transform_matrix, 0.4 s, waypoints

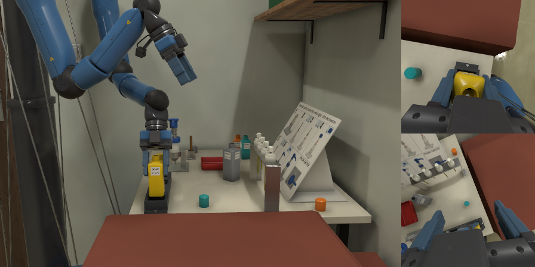R 540 -175 396, 50 5 -87, 9 -100 0, 94. L 441 -188 118, 13 -44 -89, -96 -27 0, 48. Base. Camera 829 -1162 466, -24 95 -22, 97 25 -1
right matrix: 0.863 0.087 0.497 0.540 0.074 -0.996 0.046 -0.175 0.499 -0.003 -0.867 0.396; gripper: 0.094
left matrix: 0.242 -0.962 0.127 0.441 -0.855 -0.273 -0.441 -0.188 0.458 -0.002 -0.889 0.118; gripper: 0.048
base: 0.000 0.000 0.000

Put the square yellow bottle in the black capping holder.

right matrix: 0.864 0.087 0.497 0.540 0.073 -0.996 0.046 -0.175 0.499 -0.004 -0.867 0.396
left matrix: 0.250 -0.960 0.128 0.440 -0.857 -0.281 -0.432 -0.188 0.451 -0.001 -0.893 0.095; gripper: 0.043
